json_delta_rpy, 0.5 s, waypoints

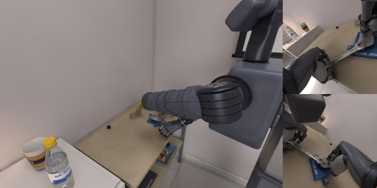R 508 -50 59, 19 49 -85, 30 80 52, 0, tips 21 44 80, 18 47 124, 6 44 74, -10 40 66, -23 39 60. L 392 29 2, 27 13 -95, -49 -83 -25, 10, tips 17 -29 106, 17 -65 108, 6 -43 74, -10 -40 66, -22 -39 59. Base. Camera -45 624 603, 68 -62 -39, -67 -74 -1

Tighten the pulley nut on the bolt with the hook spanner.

{"right": {"position": {"x": 0.2, "y": 0.0, "z": 0.0}, "thumb": {"thumb_x": 0.0, "thumb_y": 0.1, "thumb_z": 0.1}, "index": {"index_x": -0.2, "index_y": 0.6, "index_z": 1.0}, "middle": {"middle_x": 0.0, "middle_y": 0.0, "middle_z": -0.1}, "ring": {"ring_x": 0.1, "ring_y": 0.6, "ring_z": 0.5}, "little": {"little_x": -0.2, "little_y": -0.5, "little_z": 0.2}}, "left": {"position": {"x": -0.5, "y": -0.5, "z": -1.5}, "rotation": {"roll": -3.4, "pitch": 2.3, "yaw": -1.0}, "thumb": {"thumb_x": 0.0, "thumb_y": 0.2, "thumb_z": 0.1}, "index": {"index_x": -0.1, "index_y": 0.5, "index_z": -0.2}, "middle": {"middle_x": -0.1, "middle_y": -0.2, "middle_z": -0.3}, "ring": {"ring_x": 0.0, "ring_y": 0.1, "ring_z": -0.1}, "little": {"little_x": 0.2, "little_y": 0.0, "little_z": 0.1}}}
